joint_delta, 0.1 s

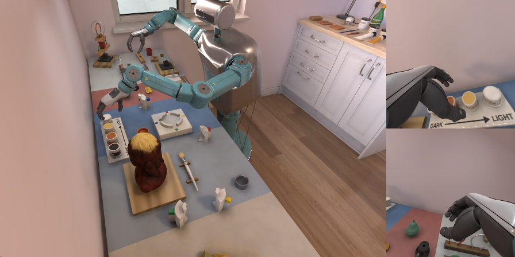R joints 149 71 -111 130 65 -59 90, 567 -236 226, 34 38 -86, 93 -25 26, 26, tips 16 26 124, 24 67 125, 6 68 126. L joints 105 29 -65 65 51 -75 58, 776 233 150, 15 -21 -97, -92 -38 -6, 70, tips 15 -4 124, 24 -89 125, 6 -89 125. Torso joints 130. Base. Camera 745 1093 759, -30 -69 -66, -93 37 2

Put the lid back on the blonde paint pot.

R501500500500500499500501t500500500i500500500m500500500 L493553521583504488588501t500500500i500500500m500500500 B500500500
